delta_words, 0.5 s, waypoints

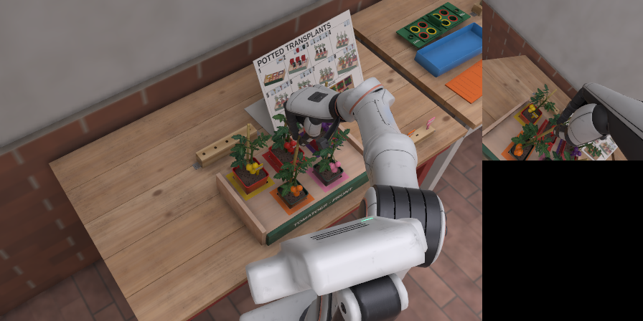R 155 1000 785, -1 100 9, -69 -7 72, 0, tips 23 55 178, 24 78 179, 9 64 89, -14 61 80, -31 59 72. Base. Camera 2119, 0 82 58, 100 0 0

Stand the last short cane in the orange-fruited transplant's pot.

R down 8 away 1 tipaway 0t502514496i502485495m500500500r499500500l501500500 B500500500
